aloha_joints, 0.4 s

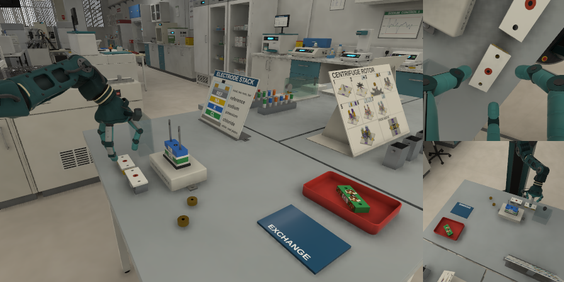R joints -49 14 84 -29 -70 -131, 398 290 65, -1 0 -100, -100 -6 1, 70, tips 0 -44 152, 38 22 153, -37 22 153. Torso joints 835. Base. Camera 328 -419 385, 44 80 -41, 88 -48 0
[-0.856, 0.241, 1.463, -0.507, -1.226, -2.290, 0.48, 0.000, -0.044, 0.152, 0.038, 0.022, 0.153, -0.037, 0.022, 0.153, 0.835, 0.000, 0.000, 0.000]

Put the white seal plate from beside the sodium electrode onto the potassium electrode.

[-0.856, 0.238, 1.437, -0.513, -1.196, -2.273, 0.48, 0.000, -0.044, 0.152, 0.038, 0.021, 0.152, -0.037, 0.021, 0.153, 0.835, 0.000, 0.000, 0.000]
